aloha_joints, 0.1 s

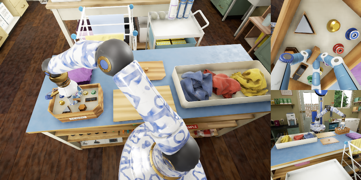R joints -35 48 26 80 -22 57 61, 399 437 89, -1 2 -100, 100 10 -1, 7, tips 0 -19 146, 2 6 145, -8 6 143. Torso joints 526. Base. Camera 10 144 736, 54 -5 -84, -10 -100 0
[-0.617, 0.838, 0.462, 1.396, -0.388, 0.987, 1.060, 0.05, 0.000, -0.019, 0.146, 0.002, 0.006, 0.145, -0.008, 0.006, 0.143, 0.526, 0.000, 0.000, 0.000]

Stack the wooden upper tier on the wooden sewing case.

[-0.619, 0.844, 0.459, 1.398, -0.390, 0.979, 1.061, 0.13, 0.000, 0.008, 0.130, -0.021, -0.015, 0.122, 0.015, -0.009, 0.124, 0.526, 0.000, 0.000, 0.000]
